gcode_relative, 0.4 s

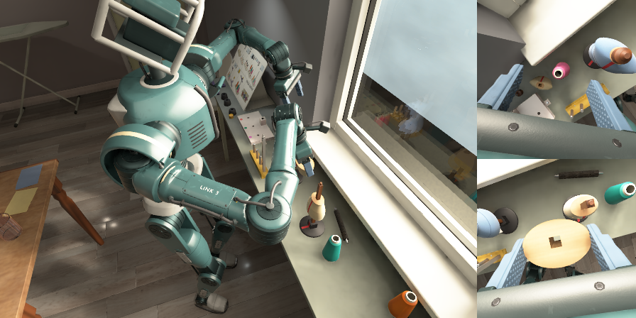R 425 29 301, 29 12 -95, 41 -91 0, 73. L 375 324 335, 33 10 -94, -36 -90 -22, 80. Base. Camera 391 -597 941, -20 68 -71, 98 20 -8

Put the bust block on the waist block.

T1 G91 G1 X25.4 Y-16.8 Z-0.5 A0.3 B-0.7 C0.2 S63.6
